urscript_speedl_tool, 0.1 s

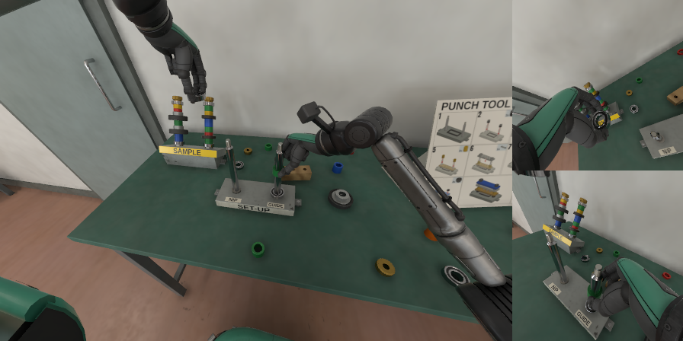R 52 303 341, -50 86 -8, -17 -1 99, 15, tips 16 26 124, 16 66 126, 6 45 63, -10 43 56, -22 42 51. L -146 130 420, 0 100 0, -5 0 -100, 34, tips 15 -21 124, 23 -69 125, 7 -70 125, -10 -43 56, -22 -42 51. Base. Head 13 33. Camera 444, -3 67 74, 100 4 0

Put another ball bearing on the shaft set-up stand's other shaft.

speedl(in_tool([-0.099, -0.001, 0.170, 0.00, 0.00, 0.00]), a=5) # right
rq_move(254) # right
set_thumb([0.000, 0.000, 0.000]) # right
set_index([0.000, 0.000, 0.000]) # right
set_middle([0.000, 0.000, 0.000]) # right
set_ring([0.000, 0.000, 0.000]) # right
set_little([0.000, 0.000, 0.000]) # right
speedl(in_tool([0.000, 0.000, 0.000, 0.00, 0.00, 0.00]), a=5) # left
rq_move(205) # left
set_thumb([0.000, 0.000, 0.000]) # left
set_index([0.000, 0.000, 0.000]) # left
set_middle([0.000, 0.000, 0.000]) # left
set_ring([0.000, 0.000, 0.000]) # left
set_little([0.000, 0.000, 0.000]) # left
set_base([0.000, 0.000, 0.00])
set_head([0.00, 0.00])
